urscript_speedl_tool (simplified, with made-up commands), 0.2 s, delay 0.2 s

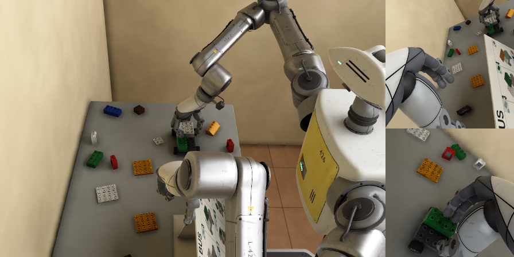R 43 988 1099, 11 99 1, -99 11 -9, 39, tips 14 23 134, 26 79 135, 7 78 136, -11 43 71. L 13 706 557, 0 100 0, 48 0 -88, 67, tips 12 -9 134, 25 -92 136, 7 -92 135, -11 -43 71. Base. Camera 1076, 4 66 75, 100 -6 0

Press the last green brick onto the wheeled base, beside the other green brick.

right: speedl(in_tool([0.000, -0.005, -0.025, -0.20, -0.01, 0.00]), a=5)
right: rq_move(160)
right: set_thumb([0.000, 0.000, 0.000])
right: set_index([0.000, 0.000, 0.000])
right: set_middle([0.000, 0.000, 0.000])
right: set_ring([0.000, 0.000, 0.000])
left: speedl(in_tool([0.000, 0.000, 0.000, 0.00, 0.00, 0.00]), a=5)
left: rq_move(91)
left: set_thumb([0.000, 0.000, 0.000])
left: set_index([0.000, 0.000, 0.000])
left: set_middle([0.000, 0.000, 0.000])
left: set_ring([0.000, 0.000, 0.000])
set_base([0.000, 0.000, 0.00])
